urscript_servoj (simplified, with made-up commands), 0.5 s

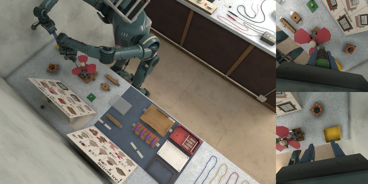R joints 131 53 -119 90 -66 95 22, 472 -323 294, 1 0 -100, 18 -98 0, 56. L joints 115 -8 -104 62 120 -87 113, 465 -101 250, 0 0 -100, 72 -69 0, 29. Torso joints 366. Base. Camera 599 780 1422, -25 -31 -92, -77 64 0
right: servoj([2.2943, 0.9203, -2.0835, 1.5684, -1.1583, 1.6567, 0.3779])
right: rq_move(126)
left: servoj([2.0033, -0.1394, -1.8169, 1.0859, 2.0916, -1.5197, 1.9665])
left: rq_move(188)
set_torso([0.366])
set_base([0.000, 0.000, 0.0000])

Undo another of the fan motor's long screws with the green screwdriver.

right: servoj([2.2938, 0.9204, -2.0838, 1.5693, -1.1587, 1.6556, 0.3781])
left: servoj([1.9184, -0.1394, -1.6868, 1.0645, 1.9477, -1.6014, 0.8282])
left: rq_move(253)
set_base([0.000, 0.000, 0.0001])
